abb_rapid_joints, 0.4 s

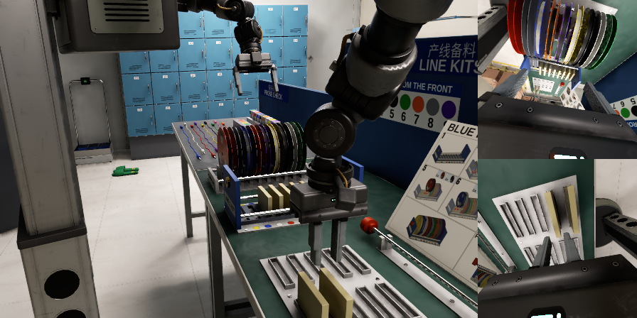R joints 68 67 -123 121 -44 -32 56, 271 -411 92, 0 1 -100, -97 24 0, 25. L joints 92 42 -107 95 -55 23 42, 524 216 292, -12 -48 -87, 97 -24 0, 110. Torso joints 924. Base. Camera -99 -819 413, 45 85 -28, 88 -47 -3
T_ROB_R: MoveAbsJ [67.9,67.1,-123.2,121.0,-43.6,-32.2,56.2], vmax, fine, tool0;
T_ROB_R: g_MoveTo 25.1;
T_ROB_L: MoveAbsJ [92.3,42.5,-106.7,94.8,-55.2,23.5,42.5], vmax, fine, tool0;
T_ROB_L: g_MoveTo 110.0;
Set_torso [924.3];
Set_base [0.0,0.0,0.0];

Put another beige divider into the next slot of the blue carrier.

T_ROB_R: MoveAbsJ [66.8,72.2,-123.0,118.3,-40.4,-29.3,48.2], vmax, fine, tool0;
T_ROB_L: MoveAbsJ [92.3,42.4,-106.7,94.6,-55.2,23.6,42.4], vmax, fine, tool0;
